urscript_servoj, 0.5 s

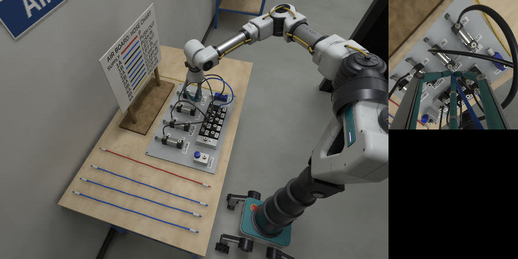R joints 83 56 -98 103 82 -78 -149, 565 -320 978, 0 0 -100, -96 -30 0, 2, tips 0 -12 199, 4 3 200, -5 4 200. Torso joints 497. Base. Camera 330 417 1841, 18 -53 -83, -95 -31 -1
servoj([1.4444, 0.9848, -1.7040, 1.8025, 1.4376, -1.3599, -2.6046])
rq_move(252)
set_thumb([0.000, -0.012, 0.199])
set_index([0.004, 0.003, 0.200])
set_middle([-0.005, 0.004, 0.200])
set_torso([0.497])
set_base([0.000, 0.000, 0.0000])

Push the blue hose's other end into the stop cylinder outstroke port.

servoj([1.4443, 0.9818, -1.7043, 1.8002, 1.4402, -1.3632, -2.6050])
rq_move(255)
set_thumb([0.000, -0.006, 0.197])
set_index([-0.005, -0.003, 0.196])
set_middle([0.003, -0.002, 0.197])
set_base([0.000, 0.000, 0.0002])
